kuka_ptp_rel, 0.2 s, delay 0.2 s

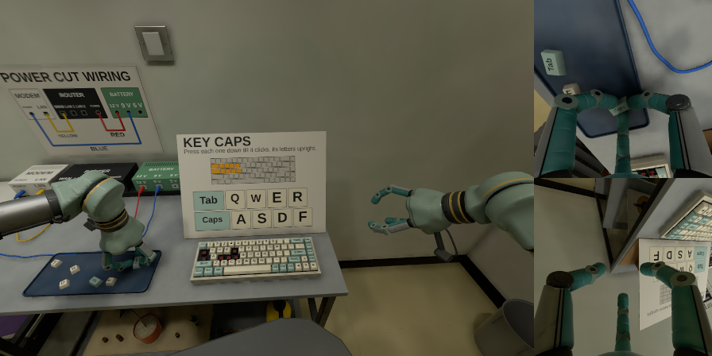R joints -14 59 40 133 109 -98 -7, 395 -406 130, 65 27 -71, 26 80 54, 56, tips 0 -36 147, 31 18 147, -31 18 146. L joints 92 38 -106 94 -116 90 27, 525 210 6, 0 0 -100, 100 -4 0, 17, tips 0 15 132, 15 -8 132, -15 -8 133. Torso joints 264. Base. Camera 108 -26 534, 77 -22 -60, -28 -96 0

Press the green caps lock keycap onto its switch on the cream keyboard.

R: GRIP(55.7)
L: PTP_REL {A1 4.21, A2 -1.95, A3 -0.55, A4 2.35, A5 2.46, A6 1.78, A7 -12.46}
L: GRIP(2.5)
